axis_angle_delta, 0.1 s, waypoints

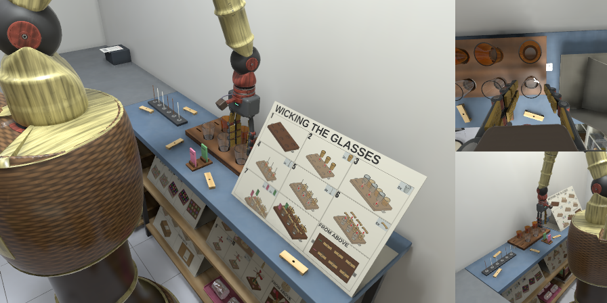R 469 -243 86, 0 0 -100, -27 -96 0, 61. Camera -273 -730 666, 66 49 -57, 60 -80 1

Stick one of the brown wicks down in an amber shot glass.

position: 1.6 6.0 3.4; rotation: -0.26 0.55 -0.80 0.2; gripper: 2.1
